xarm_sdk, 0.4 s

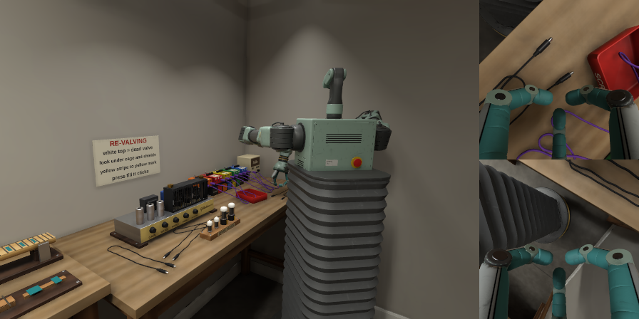R 406 -117 121, -26 23 -94, 71 -62 -34, 19, tips 0 -18 132, 15 9 133, -15 9 133. L 442 119 61, -20 28 -94, -56 75 34, 20, tips 0 18 132, 16 -9 133, -16 -9 133. Base. Camera -1002 527 482, 98 -12 -17, -12 -99 1
right.set_servo_cartesian([405.7, -116.9, 120.6, -159.9, 0.1, 48.7])
right.set_gripper_position(116)
right.move_thumb(0.0, -17.8, 132.3)
right.move_index(15.4, 8.8, 132.7)
right.move_middle(-15.2, 8.9, 132.7)
left.set_servo_cartesian([441.7, 118.6, 60.9, 159.9, 0.3, -143.2])
left.set_gripper_position(120)
left.move_thumb(0.0, 18.0, 132.4)
left.move_index(15.7, -8.8, 132.8)
left.move_middle(-15.8, -8.8, 132.8)
base.move(0.0, 0.0, 0.0)

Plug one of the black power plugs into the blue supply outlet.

right.set_servo_cartesian([405.7, -116.3, 120.6, -159.9, 0.1, 48.7])
right.set_gripper_position(118)
right.move_index(15.7, 8.8, 132.9)
right.move_middle(-15.4, 9.1, 132.9)
left.set_servo_cartesian([427.6, 139.2, 8.7, 159.8, 0.2, -143.7])
left.move_thumb(0.0, 18.1, 133.0)
left.move_index(16.1, -9.4, 132.8)
left.move_middle(-16.5, -9.6, 133.1)
